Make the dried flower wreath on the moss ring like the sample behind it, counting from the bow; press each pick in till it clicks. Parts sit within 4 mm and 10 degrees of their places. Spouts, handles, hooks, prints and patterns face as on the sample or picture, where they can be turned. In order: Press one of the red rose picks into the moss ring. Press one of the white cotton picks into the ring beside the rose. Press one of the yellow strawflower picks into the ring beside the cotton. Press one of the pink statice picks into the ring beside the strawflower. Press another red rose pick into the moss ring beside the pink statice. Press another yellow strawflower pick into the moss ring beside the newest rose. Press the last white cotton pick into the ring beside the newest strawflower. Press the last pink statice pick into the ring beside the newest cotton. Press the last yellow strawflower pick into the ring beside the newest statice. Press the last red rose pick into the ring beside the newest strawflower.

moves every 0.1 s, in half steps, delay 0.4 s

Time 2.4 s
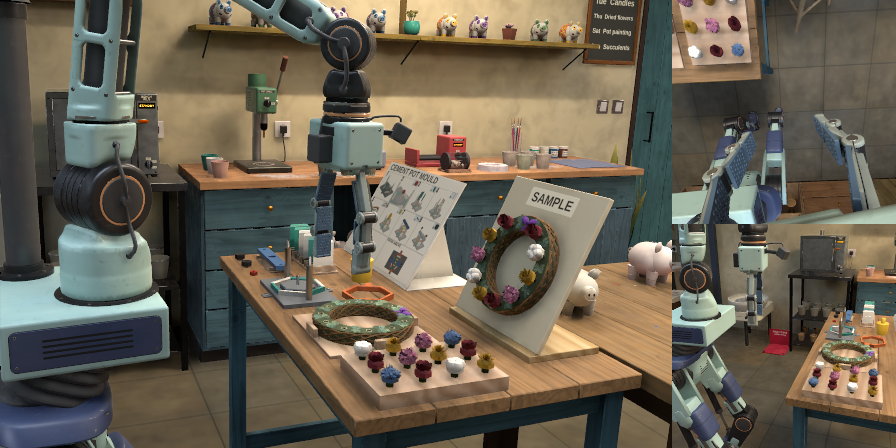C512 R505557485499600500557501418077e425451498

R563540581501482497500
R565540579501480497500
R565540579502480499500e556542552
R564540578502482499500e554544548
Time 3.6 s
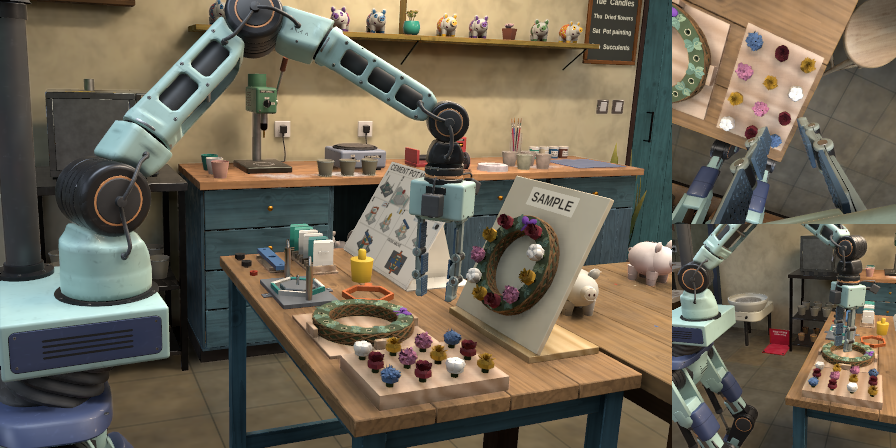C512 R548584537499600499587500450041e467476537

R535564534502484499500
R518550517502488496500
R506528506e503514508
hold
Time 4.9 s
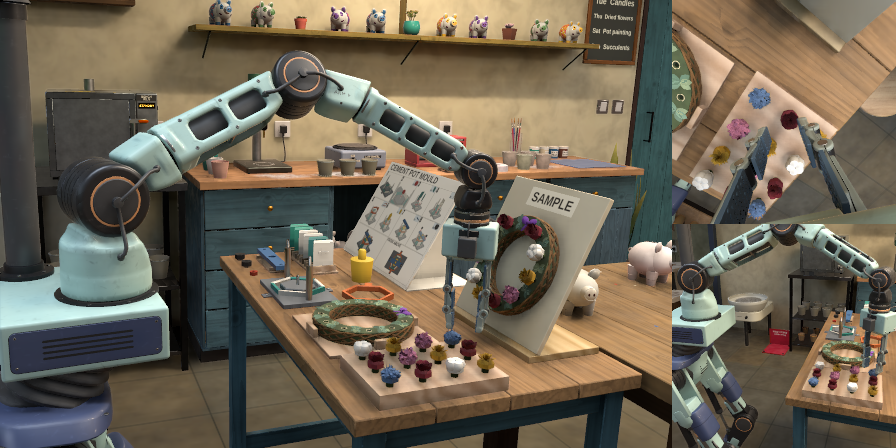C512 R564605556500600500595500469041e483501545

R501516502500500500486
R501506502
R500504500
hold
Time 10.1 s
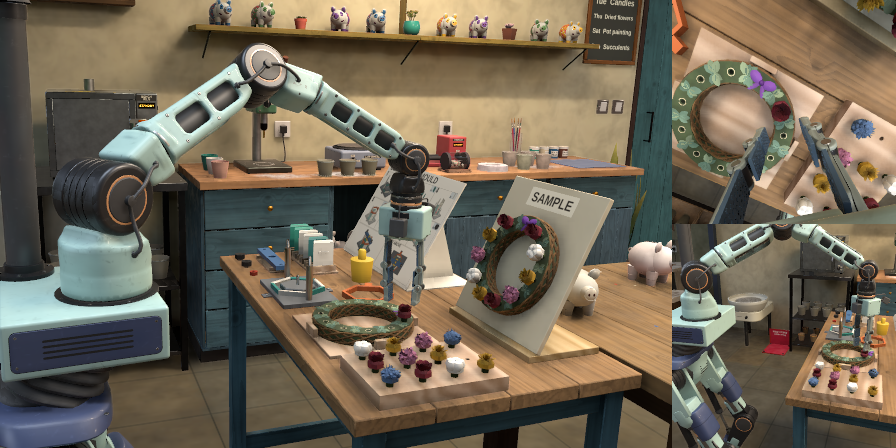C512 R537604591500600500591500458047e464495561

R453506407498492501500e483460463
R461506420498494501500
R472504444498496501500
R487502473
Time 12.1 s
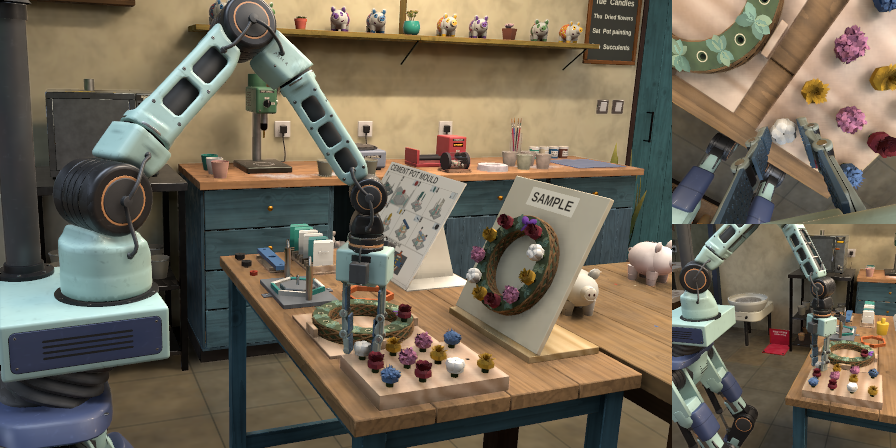C512 R516617552500600500595500470034e461479547

R500472500
R500450500
R504428509500502500500
R509422525500506500500e460474498
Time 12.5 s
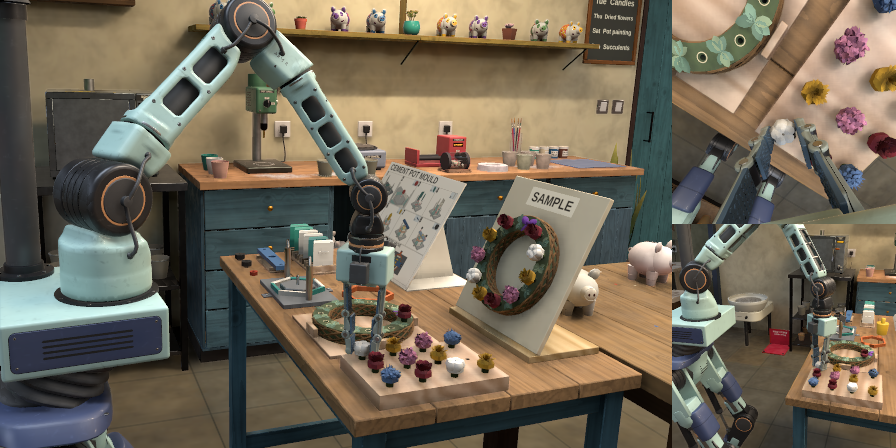C512 R516617552500600500595500470033e461479547

R523440549498508501500e474498519
R534470573498508501500
R540492586498508501500
R541502588500508500500
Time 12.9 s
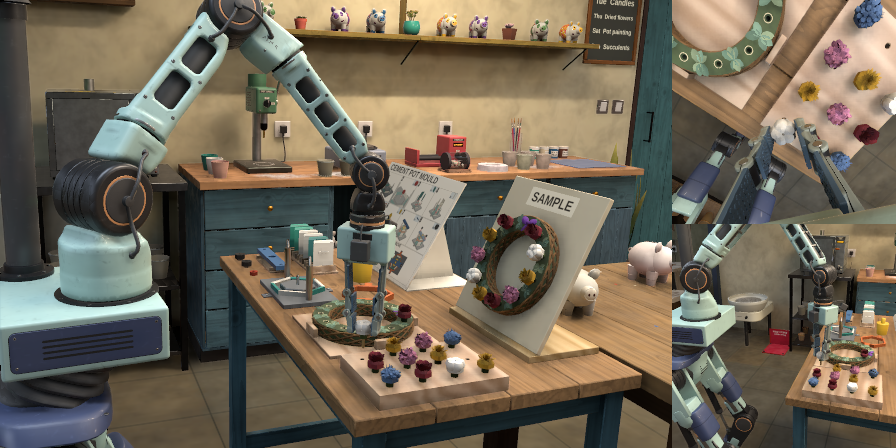C512 R517605553500600500595500468033e456473544

R539504587502508499500
R538504586503510498500
R530502567502508499500
R523502545502504499500
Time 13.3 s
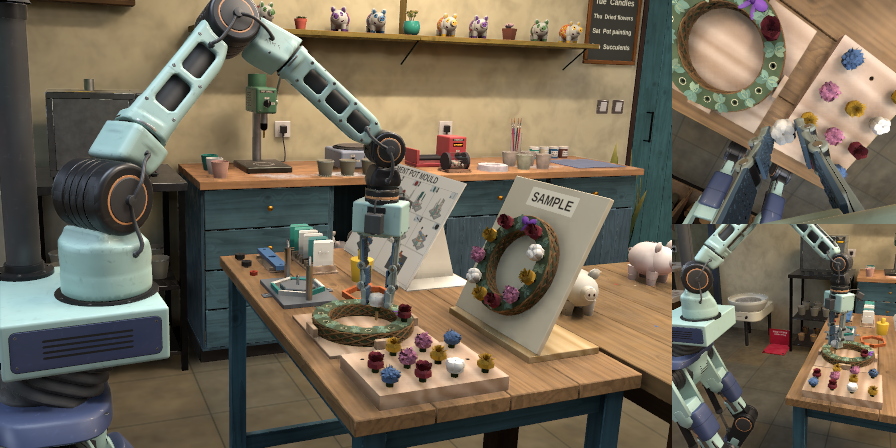C512 R524598569499600499593500462033e454477550

R513500523502502499500
hold
R500500500
hold
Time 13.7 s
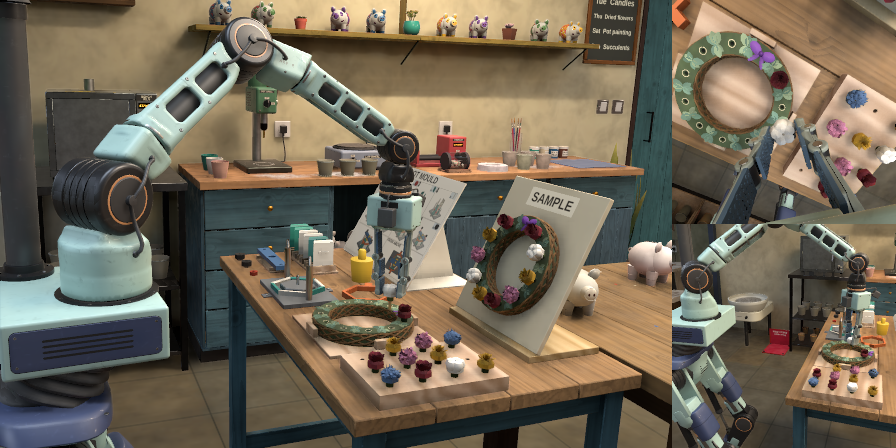C512 R532599586499600499590500457033e459487558

R500502500
R500516500
R498532501e502514511
R498544501e504520514
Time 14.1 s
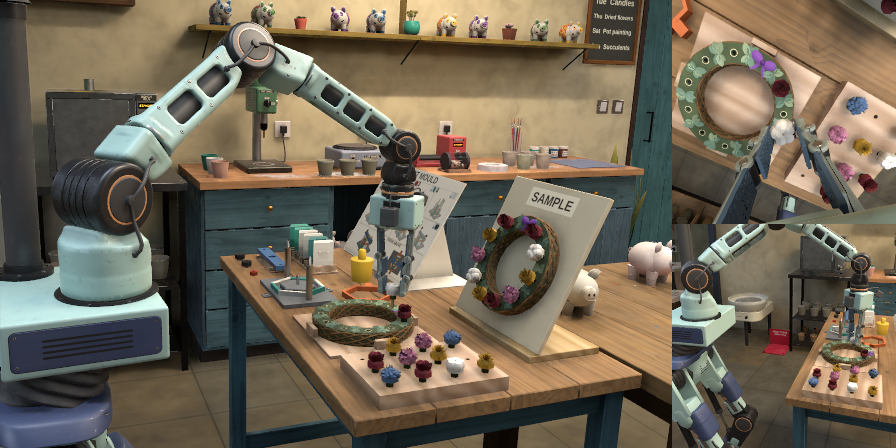C512 R532599587500600499590500456033e460489559

R499546498502500499500e508520512
R499540498e509516506
R500530500
R500524500
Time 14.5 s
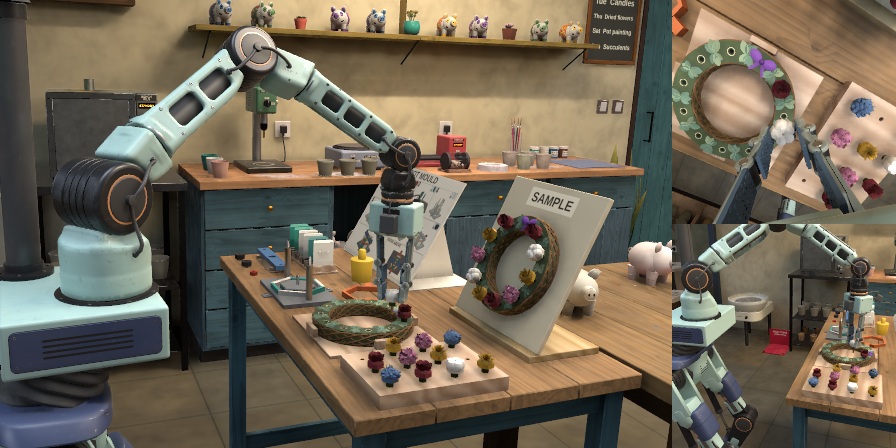C512 R532604587500600499590500456033e461490560

R500522500
R500520500
R500520500
hold
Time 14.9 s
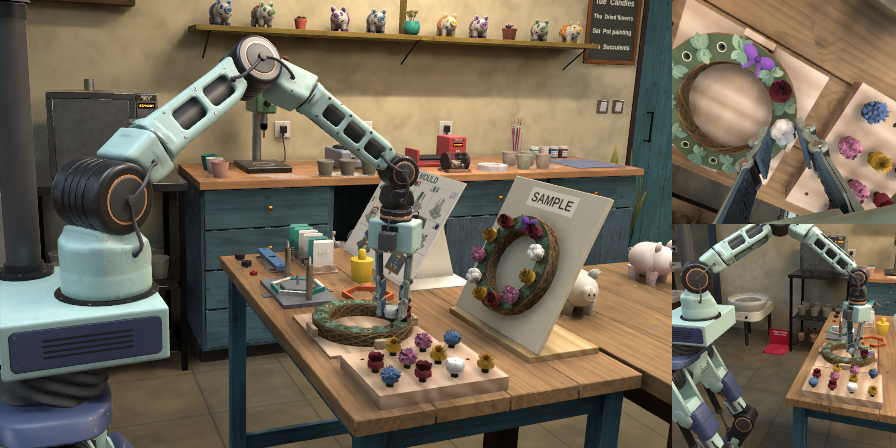C512 R532612587500600500590500456033e462494562

R500512500
R500512500498500501500
hold
hold
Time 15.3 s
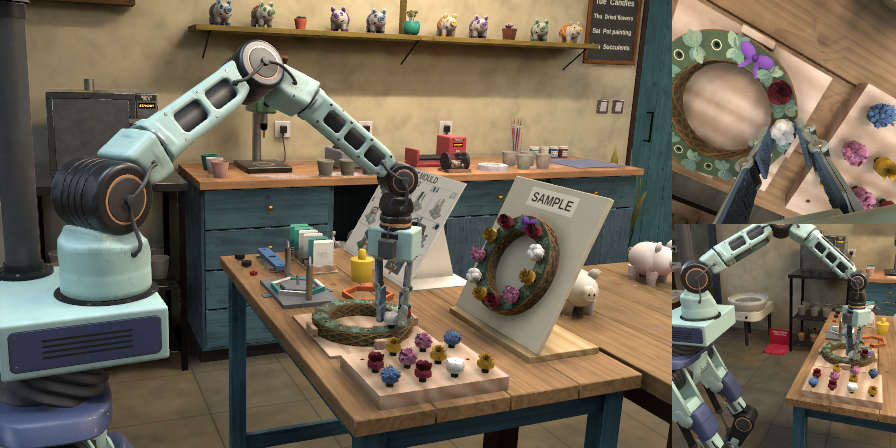C512 R532615587500600501590500456033e463496562

R500508500
R500502500498500501513
R500500500
R500496500
R500480500
R499462496
R498450479
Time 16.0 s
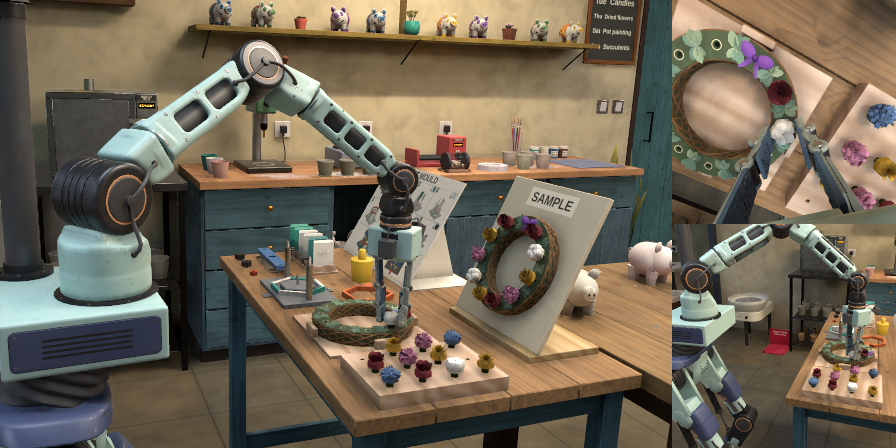C512 R532615587500600500590500456033e464496562

R498448458
R498470432500498500500
R497496416500496500500e499468469
R495508410500496500500e505474471
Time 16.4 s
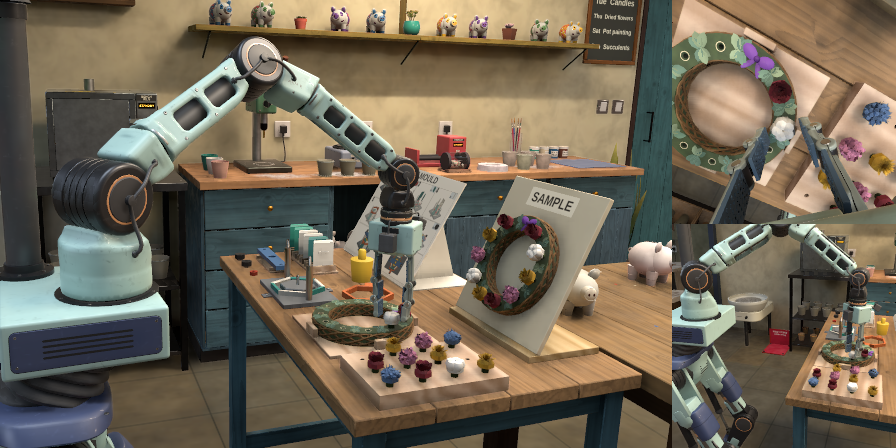C512 R532611587500600500590500456046e463494561

R496510414
R498506432498498501500
R498506453498498501500
R497504478
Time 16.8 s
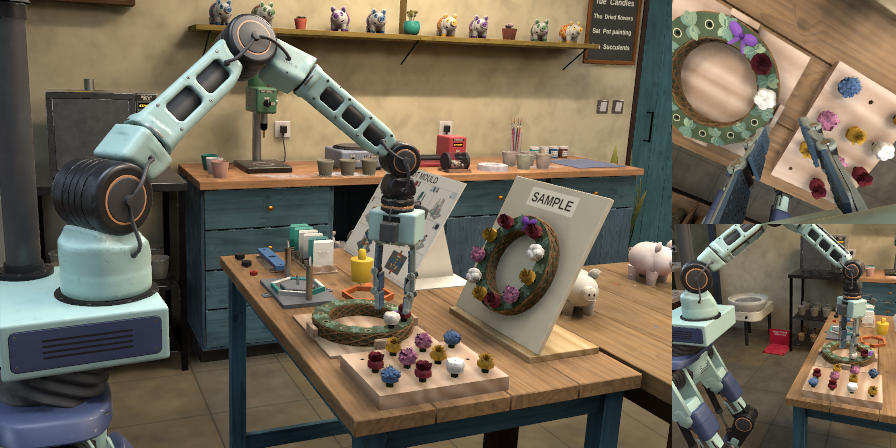C512 R532604573500600500591500458046e461485555

hold
hold
hold
R500518500
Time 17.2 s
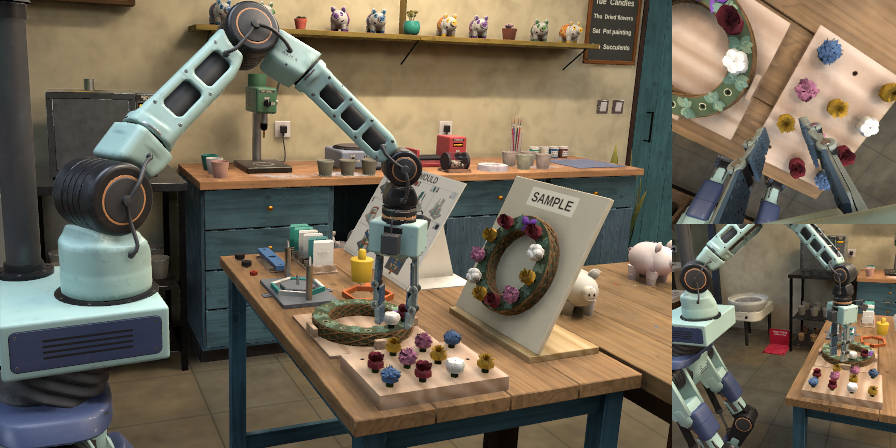C512 R531606559500600500591500459046e463481549

R500536500
R501548502
R500546500
R502532499
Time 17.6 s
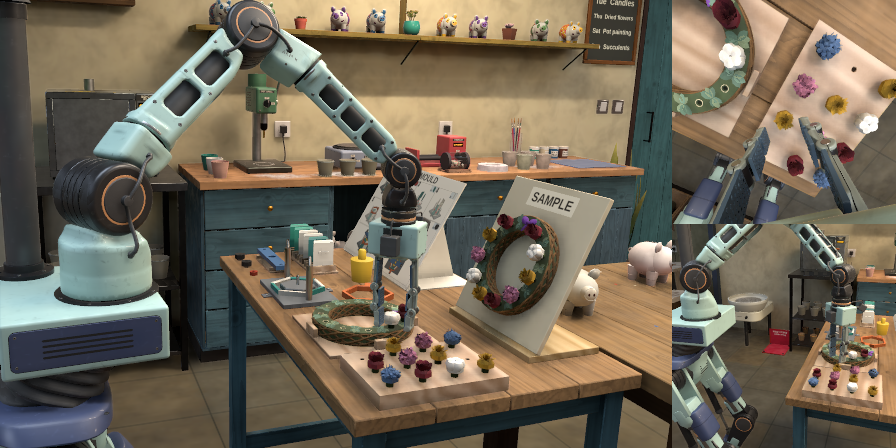C512 R531606558500600500591500459046e463481549

R500516500500500500482
R500508500
hold
hold
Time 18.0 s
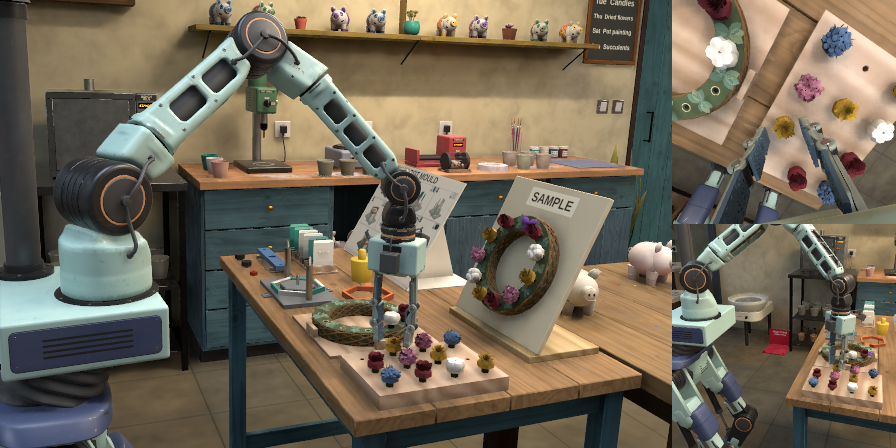C512 R531615558500600500591500459046e467485550

hold
R500498500500500500496
R500492500
R500472500
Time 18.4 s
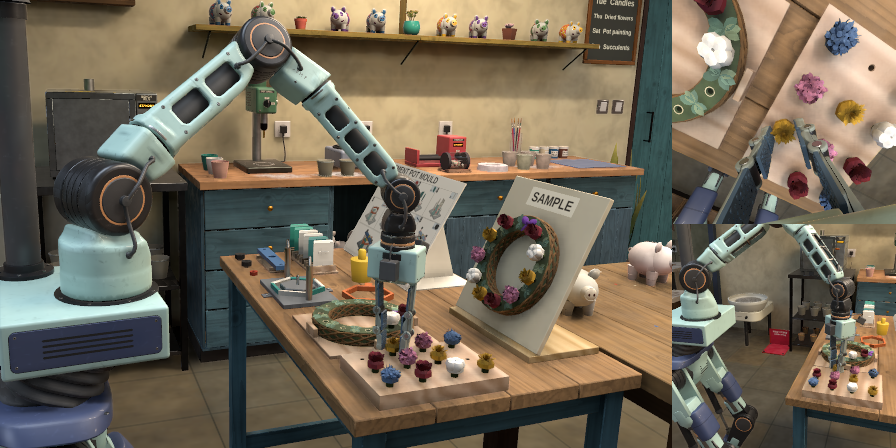C512 R531617558500600500591500459032e468487551

R499452503e476476497
R496430508500502500500e466468496
R490424521500506500500e459466496
R480442547500508500500
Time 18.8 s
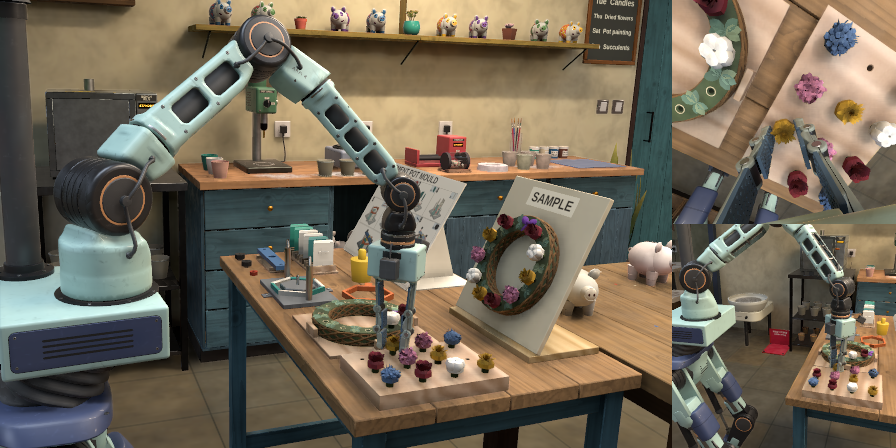C512 R531616558500600500591500459031e467486550

R471468572498510501500
R465490585498512501500
R463500582500512500500
R471502565502510499500
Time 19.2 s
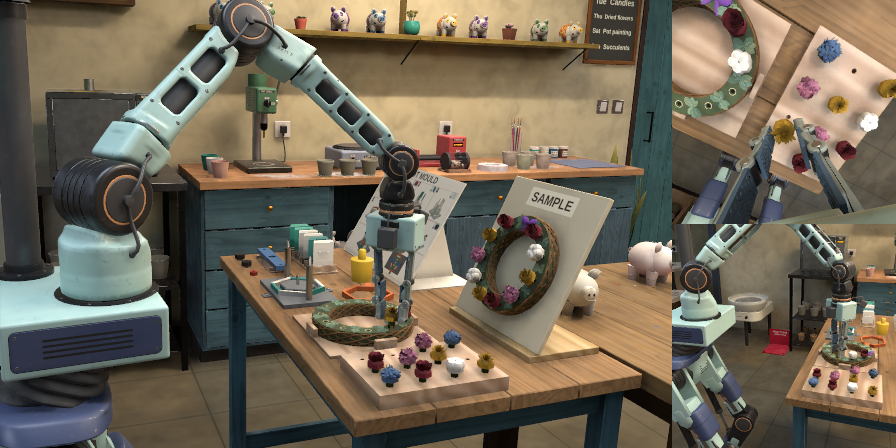C512 R529601561501600500590500457031e460480549

R479502545501506502500
R491502523501504502500
R498500508
R500500500
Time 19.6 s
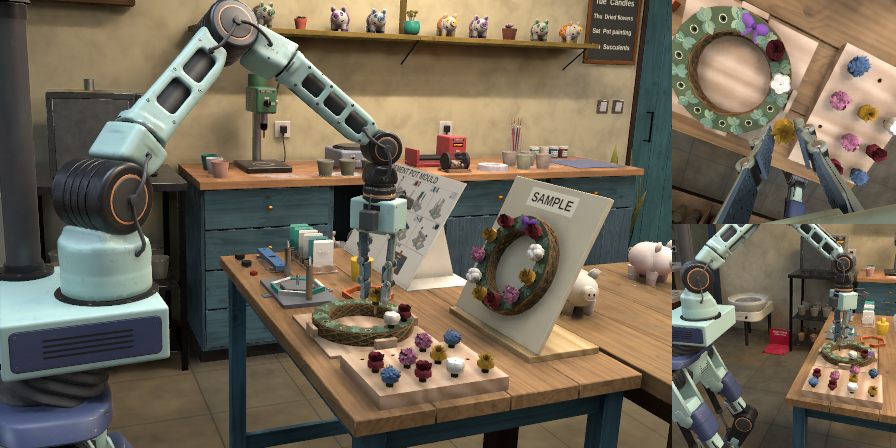C512 R522599578500600499586499449031e453480555

hold
hold
hold
R500516500e499510510
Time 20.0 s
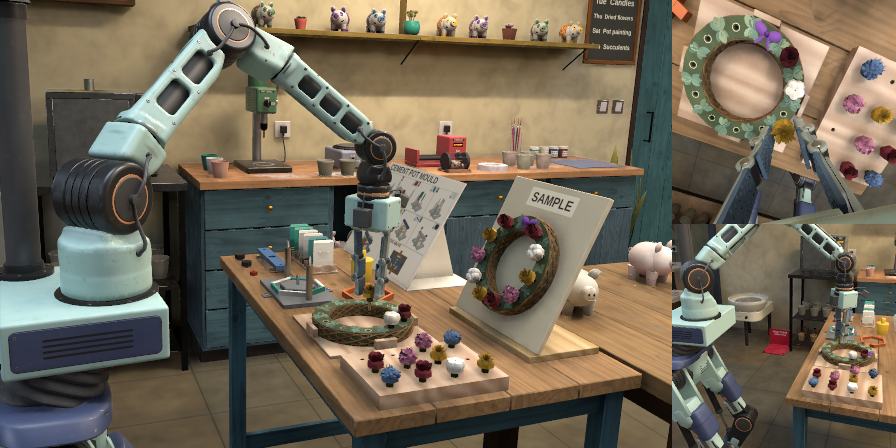C512 R520599583500600500585500447031e451481557

R499534503
R499544503
R500544500
R499538498
R500530500
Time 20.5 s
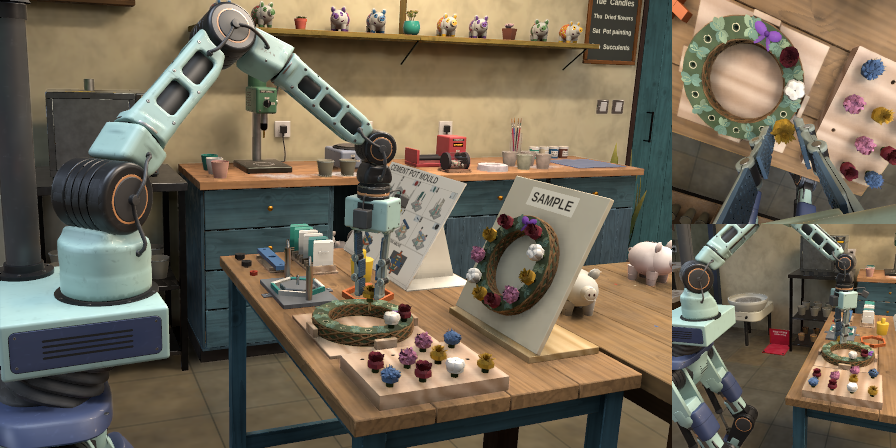C512 R520600582500600500585500447031e451482558

R500524500
R500522500
R500522500
R498520501
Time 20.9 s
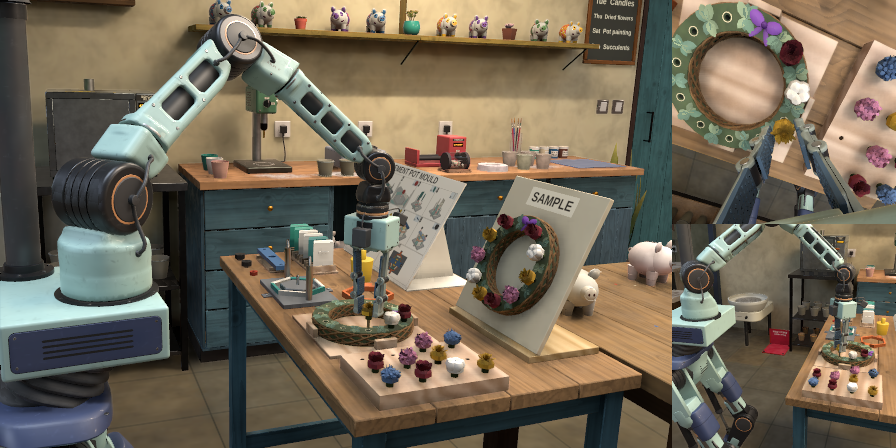C512 R520610583500600500585500447031e454486561

R500512500
hold
hold
R498506501
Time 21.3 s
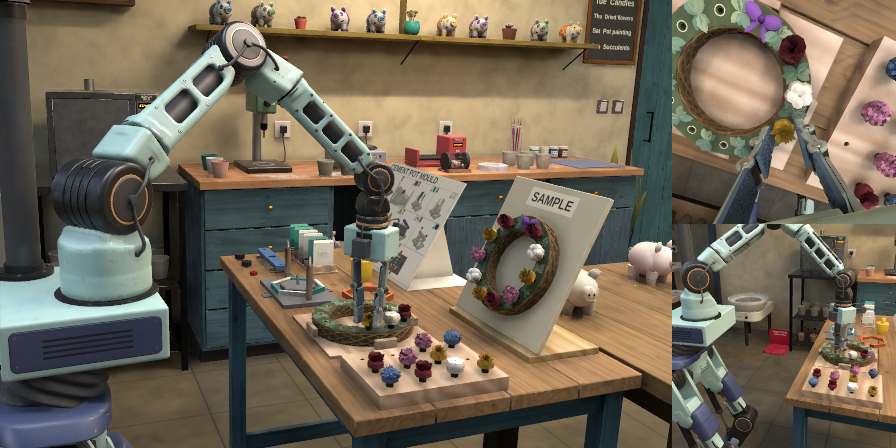C512 R520615583500600500585500447031e456489562

R498502501500500500512
R498500501
R500494500
R502478499
R503460498500502500506
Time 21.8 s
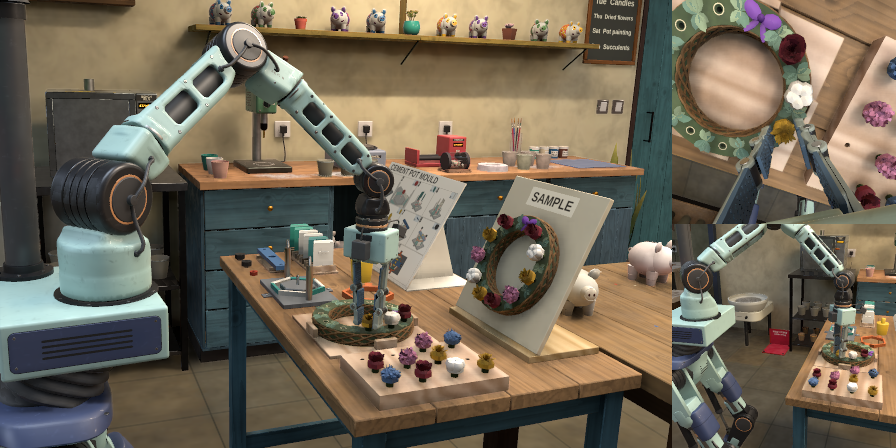C512 R520615583500600500585500447031e456489562

R520448487500514500500
R539448472500528500500e501490490
R557472455500534500500
R570496446500536500500
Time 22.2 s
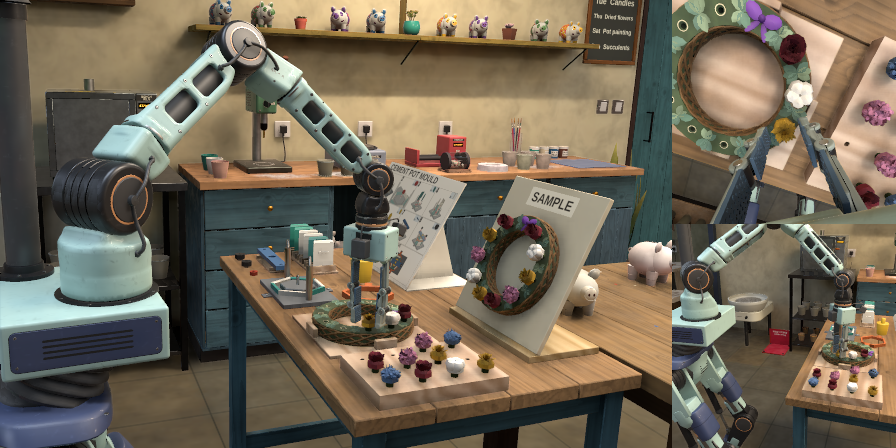C512 R520613583500600500585500447043e455488561

R576510440500536500500
R573512444500534500500
R557508455500534500500
R539504469500532500500
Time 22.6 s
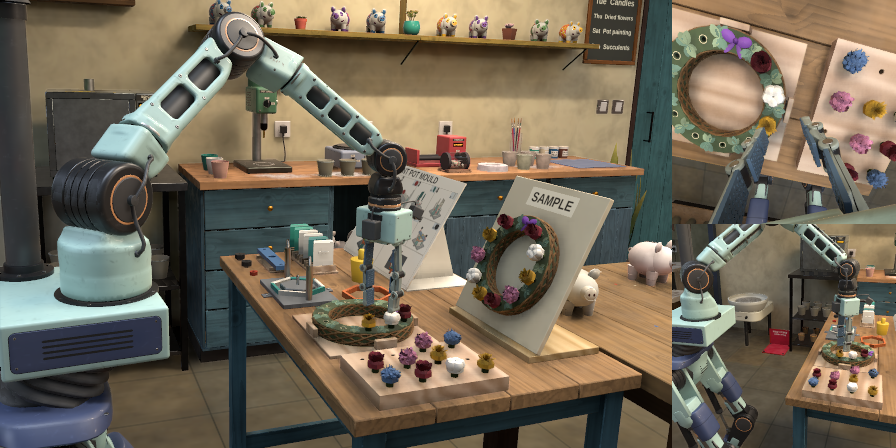C512 R528604577501600500574500433049e456485558

R519502485500520500500
R507502496
hold
hold
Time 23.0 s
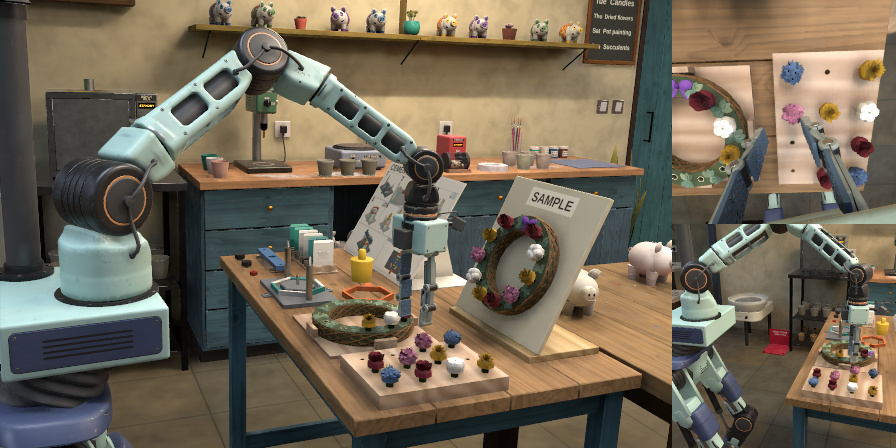C512 R543606565500600500554500416049e467492556

R499518503
R501536504e506522513
R501548504
R499546503
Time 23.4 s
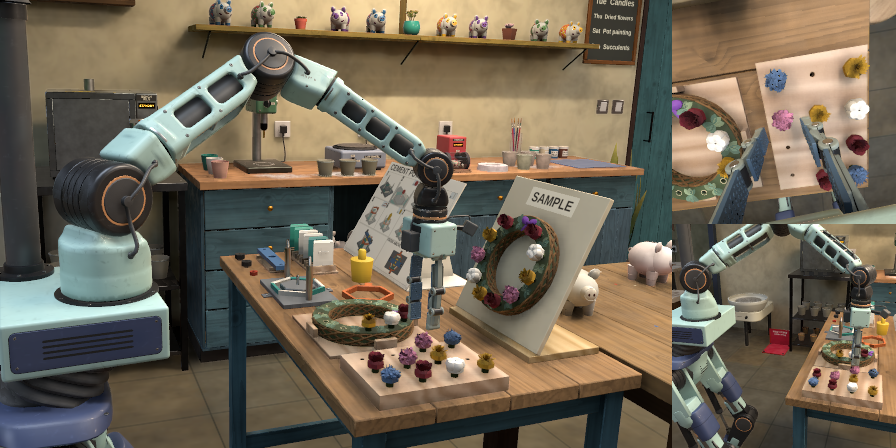C512 R545606563500600500546500411049e469493555

R500532500
R502516499501500497484
R500506500
R498504501500500500500
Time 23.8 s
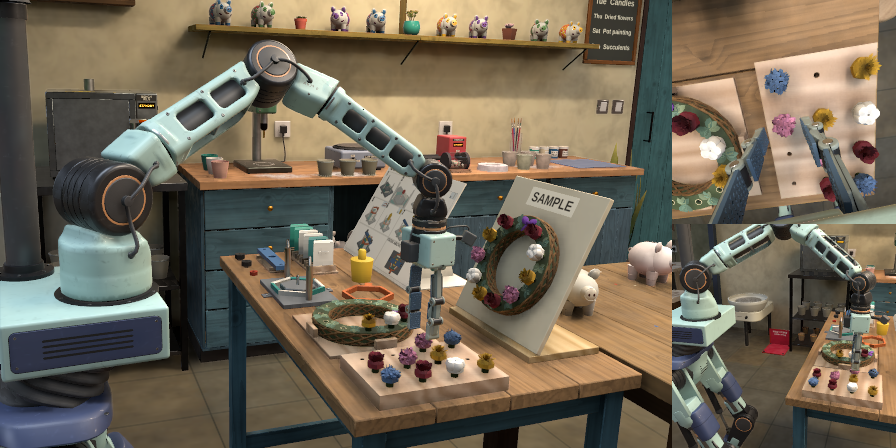C512 R545613564500600500546500411049e471497557

R500502500
hold
R500500500
R500492500500500500496
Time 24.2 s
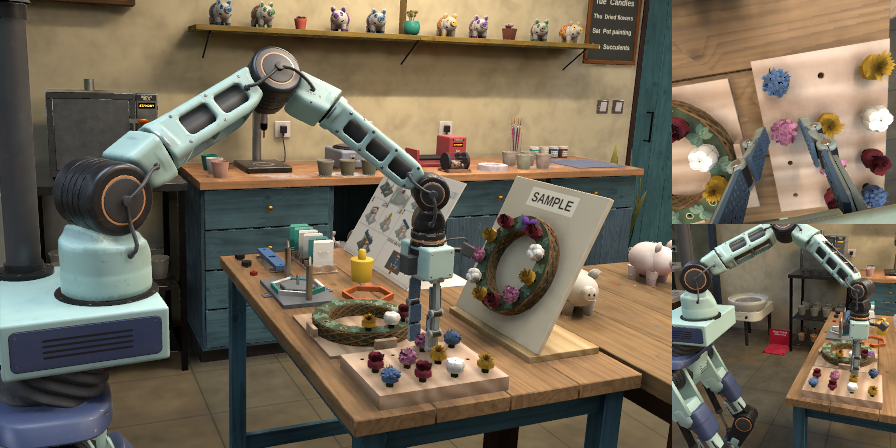C512 R546617564501600500546500411046e472499558

R500470500
R498444501
R486424507500502500500
R468418517500506500500
